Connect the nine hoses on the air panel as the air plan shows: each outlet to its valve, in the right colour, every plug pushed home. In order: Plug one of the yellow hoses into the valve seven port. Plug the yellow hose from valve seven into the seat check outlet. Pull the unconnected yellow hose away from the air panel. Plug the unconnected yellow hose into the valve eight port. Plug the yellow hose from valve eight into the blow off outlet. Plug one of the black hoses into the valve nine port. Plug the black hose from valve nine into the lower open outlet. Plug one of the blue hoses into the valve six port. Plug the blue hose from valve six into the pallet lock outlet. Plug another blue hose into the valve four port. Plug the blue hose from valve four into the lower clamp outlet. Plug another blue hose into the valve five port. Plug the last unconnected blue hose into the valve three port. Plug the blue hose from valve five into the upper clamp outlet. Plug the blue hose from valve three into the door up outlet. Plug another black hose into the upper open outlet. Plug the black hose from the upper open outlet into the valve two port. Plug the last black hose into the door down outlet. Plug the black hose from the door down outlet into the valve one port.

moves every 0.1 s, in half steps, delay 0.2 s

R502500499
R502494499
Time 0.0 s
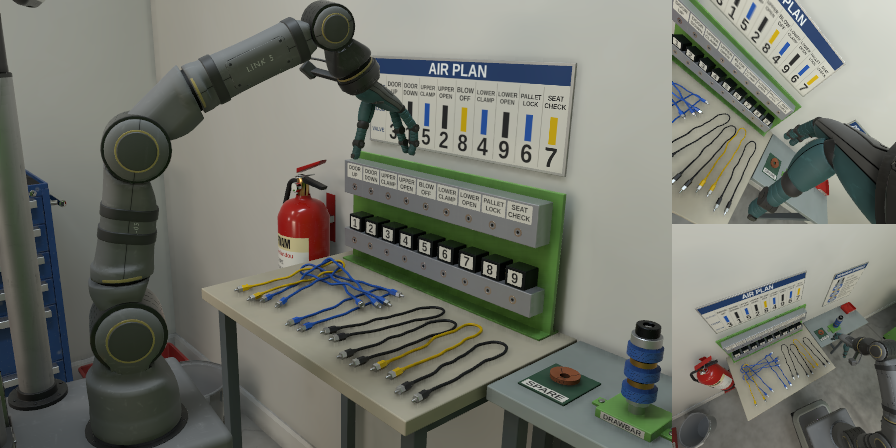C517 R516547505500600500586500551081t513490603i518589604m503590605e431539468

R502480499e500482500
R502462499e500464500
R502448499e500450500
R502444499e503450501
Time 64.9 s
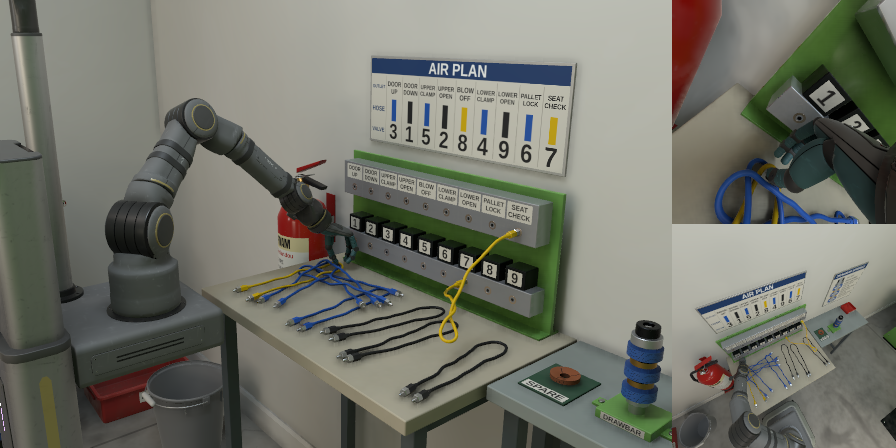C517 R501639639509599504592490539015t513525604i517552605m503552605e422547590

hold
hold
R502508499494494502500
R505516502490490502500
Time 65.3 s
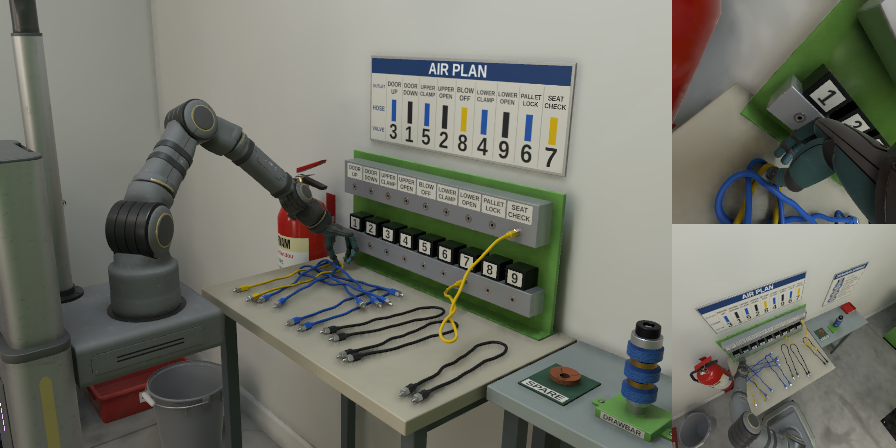C517 R501640639509599504592490539014t513526604i517552605m503552605e422548590

R505518502487488501500
R503514503490490498500
R502510499493492499500
R500508500497496499500t499501501
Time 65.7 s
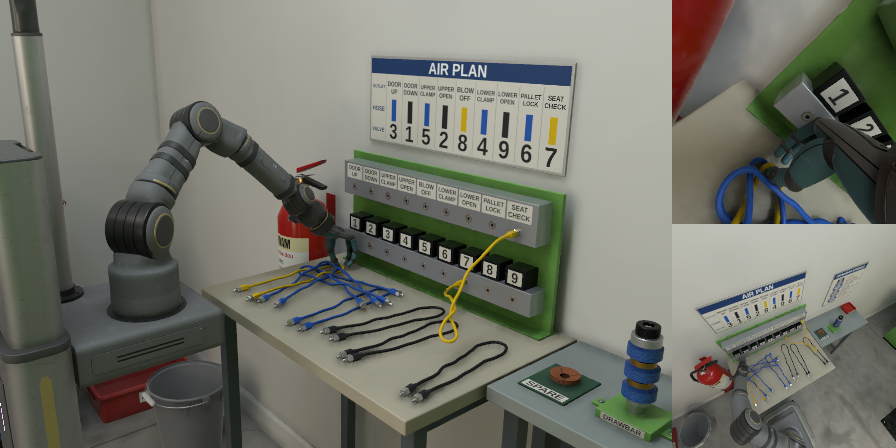C517 R501642640509600499589493544014t513526604i517552605m503552605e425549590

hold
hold
hold
hold
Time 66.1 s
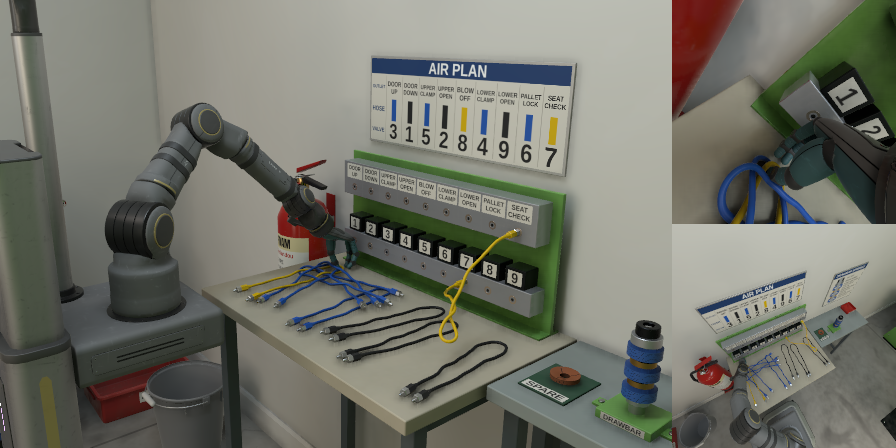C517 R501643640509600497588493547013t512526605i517552605m503552605e425550591

Rt500501500i500484494
Rt501508499i500482491
Rt501513498i499485491
Rt502517497i498490493
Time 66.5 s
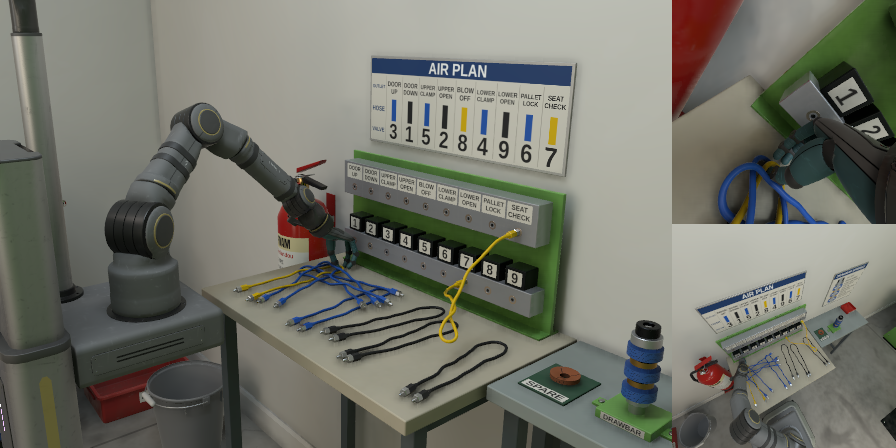C517 R501643640509600497588493547009t512527605i518543602m503552605e425550591

Rt502519495
Rt503521493
Rt502518494
Rt501507497
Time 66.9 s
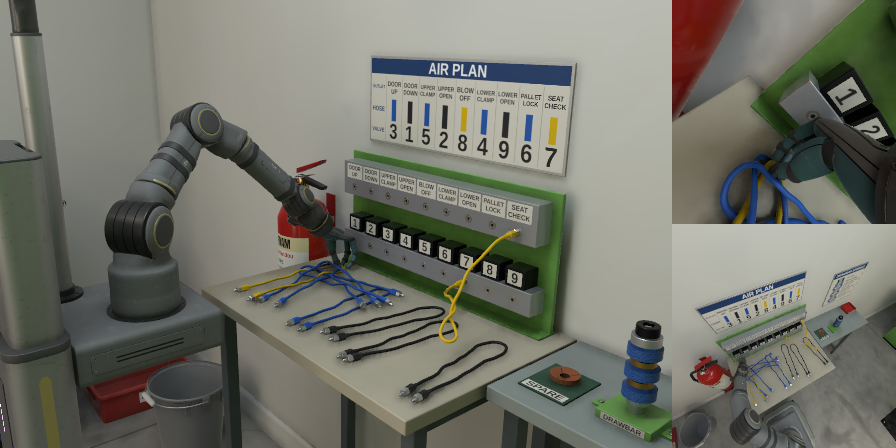C517 R501643640509600497588493547004t513530606i519542601m503552605e425550591

Rt500503498
Rt500502499i497490493
Rt500505498
Rt501508498
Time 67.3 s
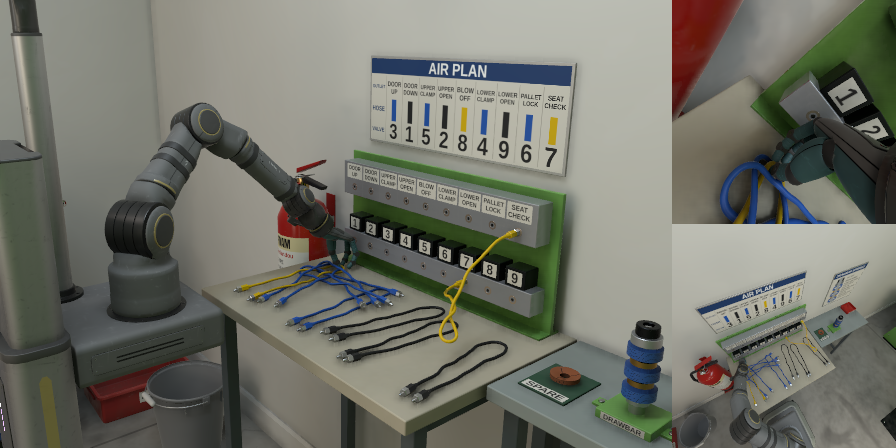C517 R501643640509600497588493547005t512529605i519541600m503552605e425550591

Rt502511497
Rt502514496
Rt501500499i498510506
R501502497498500505500t500497499i497515507
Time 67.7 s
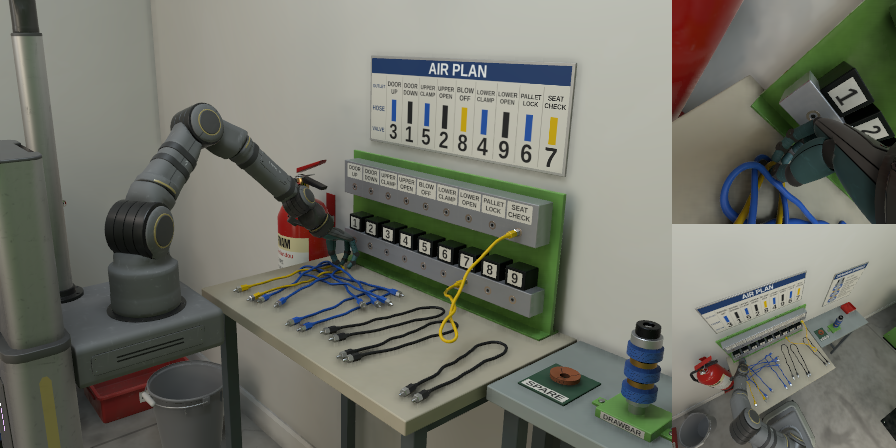C517 R501643640509600497588493547005t512529605i520540599m503552605e425550591

R498502496496500510500t501496499i497516507
R499500498495500509500i498508502
Ri500500499
hold
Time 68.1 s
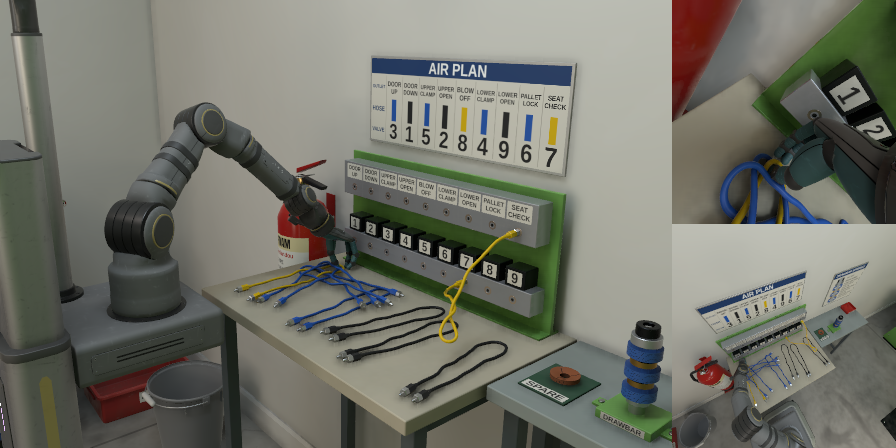C517 R501644639506600496588497547013t513527604i517554606m503552605e427549590

Ri501497499
Rt500499501
R501498497
R502496499
R502492499
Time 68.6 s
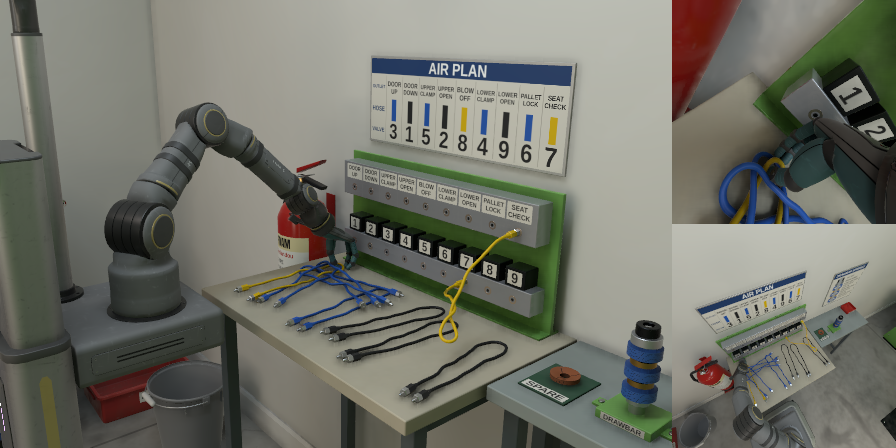C517 R501644639505600494588498547014t513526604i517552605m503552605e428549589

Rt499500500
hold
Rt500501500
hold
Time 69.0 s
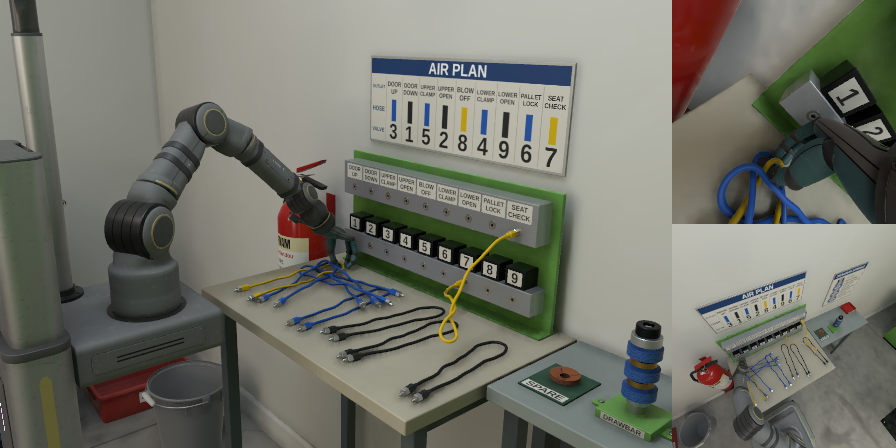C517 R501643639505600494588498547014t513526605i518552605m503552605e428549588

hold
hold
Rt500505500i500496500m500495500
hold
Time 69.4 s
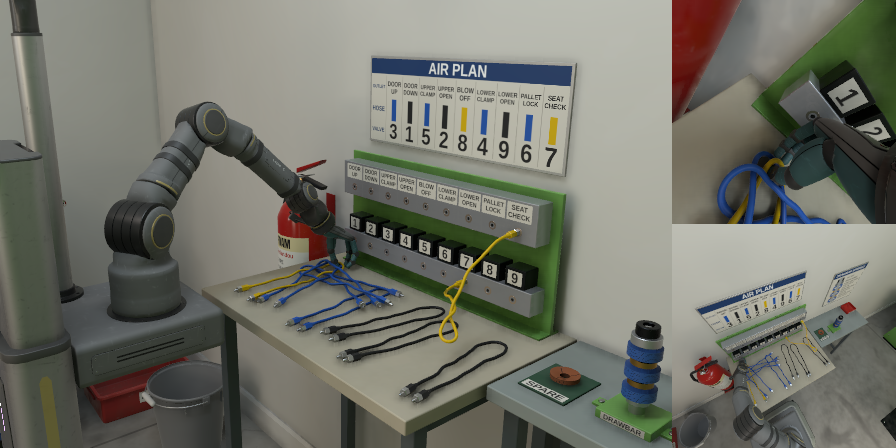C517 R501643639505600494588498547013t513527605i518552605m503552605e428549588

Rt500505500i500496500m500495500
Rt500506500i500495500m500495500
Ri500495500m500495500
Rt500508500i500494500m500494500
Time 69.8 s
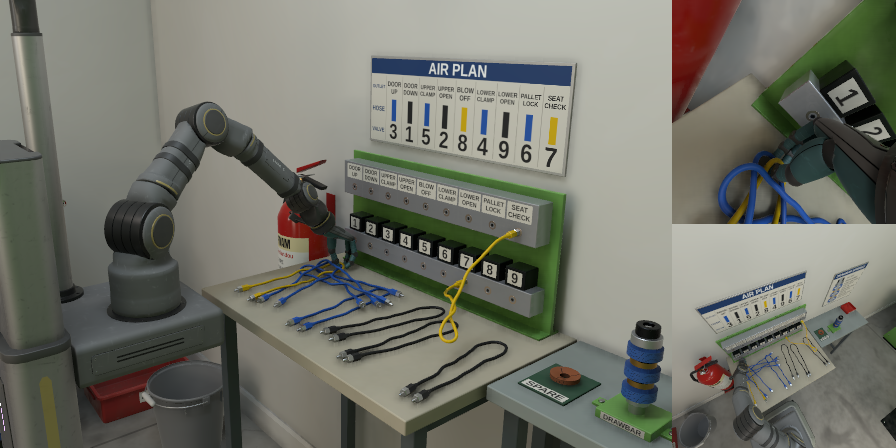C517 R501643639505600494588498547007t513529605i518549605m503548605e428549588

Rt500504499i500493499m500493499
Ri500491498m501497499
Rt501518495i499490497m501494497
Rt504537485i497481491m501489494
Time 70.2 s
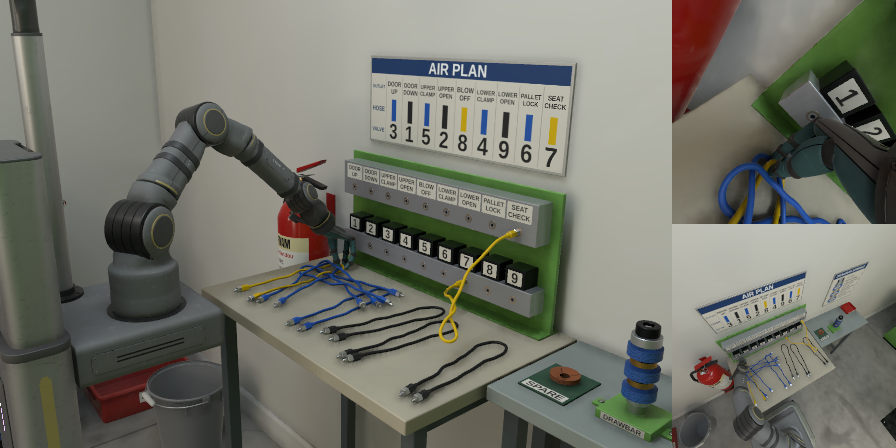C517 R501643639505600494588498547004t512529607i518546607m503545607e428549588

Rt507550471i496472483m501483490
Rt508553465i496469480m502482489
Ri495469479
Rm502482489
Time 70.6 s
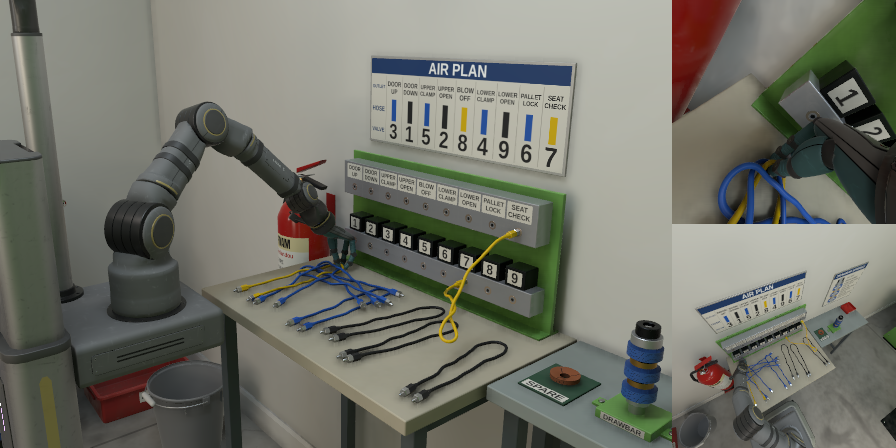C517 R501643639505600494588498547001t512531606i519544606m502544606e428549588

hold
hold
R499486498507498495500
R497472497511494489500
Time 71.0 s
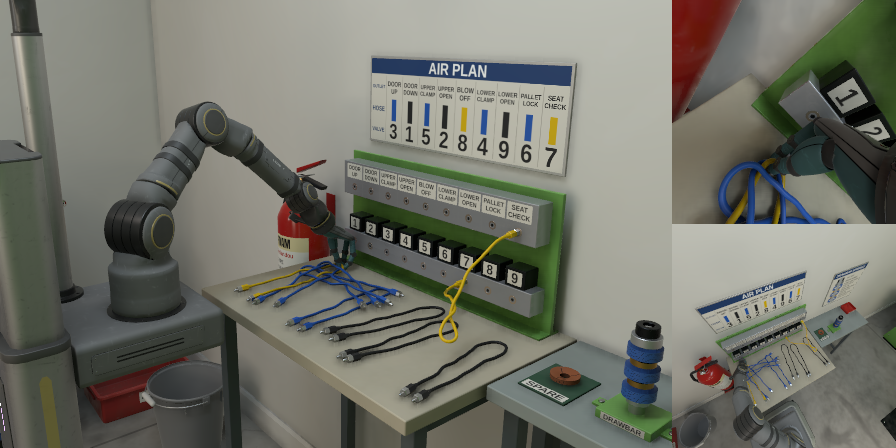C517 R501643639505600494588498547000t513532606i519544606m503544606e428548588

R491452495517488480500
R488440492521486474500
R486430488525484472500
R486430486525484472500
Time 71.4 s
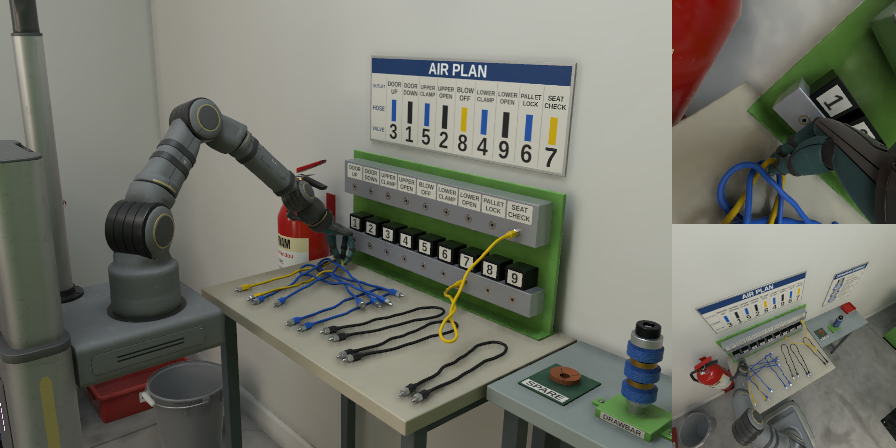C517 R500638639511599500586490549000t513532606i519544606m503544606e424546588

R491450489516490482500e449490498
Re472498501
R502494499501500497500
hold
